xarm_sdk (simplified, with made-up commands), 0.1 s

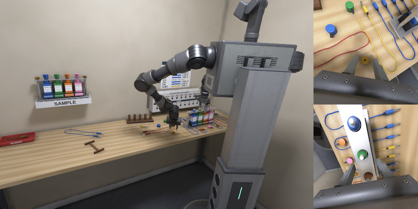R 579 13 946, 0 0 -100, 90 44 0, 62. L 380 295 857, 48 -11 -87, -24 -97 -1, 43. Base. Camera -852 495 1477, 94 -4 -33, -2 -100 5
right.set_servo_cartesian([579.4, 13.0, 946.2, -179.9, 0.0, 116.2])
right.set_gripper_position(480)
left.set_servo_cartesian([380.4, 295.0, 856.8, -179.6, -29.8, -14.1])
left.set_gripper_position(332)
base.move(0.0, 0.0, 0.0)

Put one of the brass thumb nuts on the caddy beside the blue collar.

right.set_servo_cartesian([579.4, 12.3, 954.0, -179.9, 0.0, 116.2])
right.set_gripper_position(450)
left.set_servo_cartesian([380.5, 295.1, 857.1, -179.6, -29.8, -14.1])
